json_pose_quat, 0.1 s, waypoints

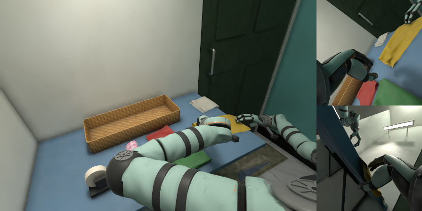R 532 -190 774, 46 77 -44, 11 45 89, 50, tips 13 8 105, 18 70 105, 4 71 105. L 499 84 881, 34 -1 -94, -85 41 -31, 23, tips 12 -22 105, 18 -57 105, 4 -57 105. Base. Camera 88 427 1370, 77 -31 -56, -42 -91 -8
{"right": {"position": [0.532, -0.190, 0.774], "rotation": [0.175, 0.169, 0.832, 0.499], "gripper": 0.050, "thumb": [0.013, 0.008, 0.105], "index": [0.018, 0.070, 0.105], "middle": [0.004, 0.071, 0.105]}, "left": {"position": [0.499, 0.084, 0.881], "rotation": [0.142, -0.532, 0.829, -0.098], "gripper": 0.023, "thumb": [0.012, -0.022, 0.105], "index": [0.018, -0.057, 0.105], "middle": [0.004, -0.057, 0.105]}, "base": [0.000, 0.000, 0.000]}

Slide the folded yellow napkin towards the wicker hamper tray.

{"right": {"position": [0.532, -0.188, 0.775], "rotation": [0.177, 0.167, 0.833, 0.497], "middle": [0.004, 0.070, 0.105]}, "left": {"position": [0.498, 0.084, 0.881], "thumb": [0.012, -0.021, 0.105]}, "base": [0.000, -0.001, 0.000]}
